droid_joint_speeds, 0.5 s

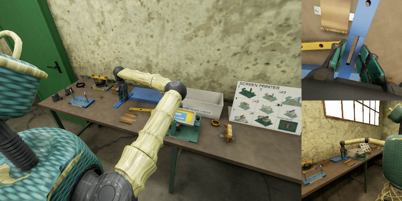R joints 100 16 83 85 100 87 -98, 781 109 125, 0 1 -100, 23 97 1, 35. Torso joints 588. Base. Camera -58 -397 762, 78 26 -57, 28 -96 -4

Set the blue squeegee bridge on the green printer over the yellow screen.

[0.08, 0.43, -0.01, 0.34, 0.04, 0.04, -0.15, 0.78, 0.000, 0.000, 0.000, 0.000]
